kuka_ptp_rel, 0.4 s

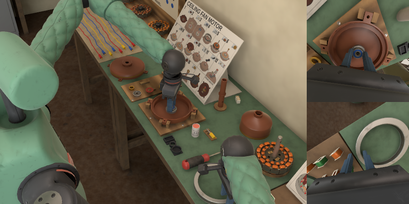R joints 110 68 -107 134 -84 85 -99, 549 -293 39, 0 0 -100, 27 96 0, 31. L joints 115 47 -114 126 100 -76 28, 611 154 40, 0 0 -100, -72 -69 0, 31. Torso joints 444. Camera 59 -757 963, 35 68 -65, 89 -46 -1

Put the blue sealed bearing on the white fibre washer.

R: PTP_REL {A1 -0.99, A2 -0.23, A3 -1.03, A4 0.07, A5 -1.59, A6 -1.22, A7 0.31}
L: PTP_REL {A1 0.50, A2 -0.19, A3 -0.75, A4 0.02, A5 0.10, A6 0.55, A7 -0.05}
L: GRIP(26.2)
SET_torso({t1 1.4})
